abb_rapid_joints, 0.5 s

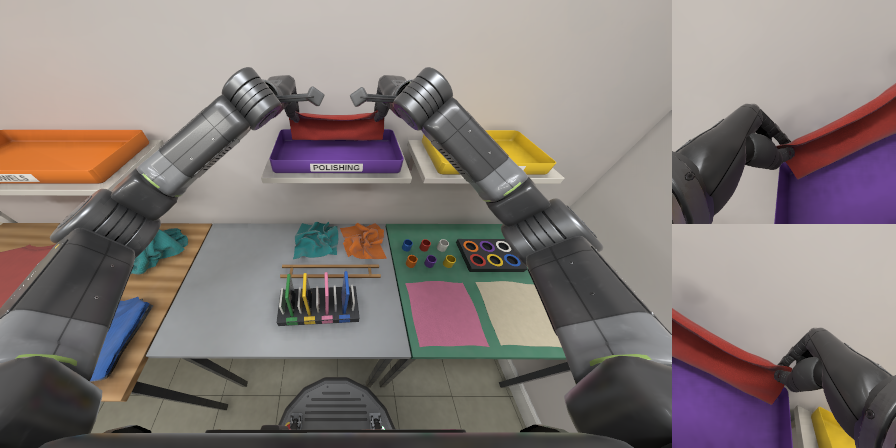R joints 74 25 -51 89 21 -67 50, 674 -108 472, 57 10 -81, 82 1 58, 0, tips 15 39 125, 16 53 126, 7 45 63, -10 42 56, -22 41 51. L joints 78 26 -57 89 23 -66 55, 674 103 472, 57 -10 -81, -82 0 -58, 0, tips 16 -37 125, 17 -52 126, 7 -45 63, -10 -43 56, -22 -42 51. Torso joints 392. Base. Head 0 47. Camera 74 0 703, 68 0 -73, 0 -100 0
T_ROB_R: MoveAbsJ [74.0,24.8,-51.0,89.1,21.0,-67.4,49.7], vmax, fine, tool0;
T_ROB_R: g_MoveTo 0.0;
T_ROB_R: Set_thumb [15.0,39.1,124.9];
T_ROB_R: Set_index [16.4,53.4,126.2];
T_ROB_R: Set_middle [6.7,44.8,62.5];
T_ROB_R: Set_ring [-10.4,42.5,56.0];
T_ROB_R: Set_little [-21.6,41.5,51.3];
T_ROB_L: MoveAbsJ [77.9,26.5,-57.3,88.8,23.0,-66.3,54.8], vmax, fine, tool0;
T_ROB_L: g_MoveTo 0.0;
T_ROB_L: Set_thumb [15.5,-37.0,125.0];
T_ROB_L: Set_index [16.8,-51.9,125.7];
T_ROB_L: Set_middle [6.6,-45.0,62.6];
T_ROB_L: Set_ring [-9.7,-42.9,55.9];
T_ROB_L: Set_little [-21.9,-42.0,50.9];
Set_torso [391.7];
Set_base [0.0,0.0,0.0];
Set_head [-0.1,47.1];

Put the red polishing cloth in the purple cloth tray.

T_ROB_R: MoveAbsJ [71.1,24.1,-52.8,85.0,14.3,-58.6,52.6], vmax, fine, tool0;
T_ROB_R: Set_thumb [15.8,54.6,119.4];
T_ROB_R: Set_index [18.9,36.7,119.7];
T_ROB_R: Set_middle [6.7,44.8,62.4];
T_ROB_R: Set_ring [-10.6,42.4,55.8];
T_ROB_R: Set_little [-21.2,41.5,51.3];
T_ROB_L: MoveAbsJ [74.4,25.6,-58.7,85.0,15.2,-57.9,57.8], vmax, fine, tool0;
T_ROB_L: Set_thumb [16.8,-52.3,119.9];
T_ROB_L: Set_index [19.2,-36.6,120.2];
T_ROB_L: Set_middle [6.6,-44.8,63.2];
T_ROB_L: Set_ring [-9.8,-43.1,55.7];
T_ROB_L: Set_little [-21.5,-42.0,50.9];
Set_torso [392.7];
